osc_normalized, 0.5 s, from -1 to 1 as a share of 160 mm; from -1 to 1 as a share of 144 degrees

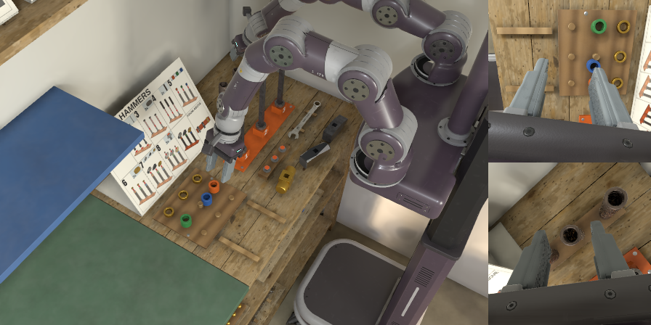R 664 -178 231, 46 -21 -86, -50 -86 -6, 46. L 446 285 257, 5 26 -97, 98 -18 0, 46. Base. Camera -85 1027 1452, 32 -53 -79, -85 -53 1

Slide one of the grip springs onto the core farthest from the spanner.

[0.049, 0.013, -0.174, -0.024, -0.001, 0.047, 0.02, 0.000, 0.000, 0.000, 0.000, 0.000, 0.000, 0.01, 0.000, 0.000, 0.000]
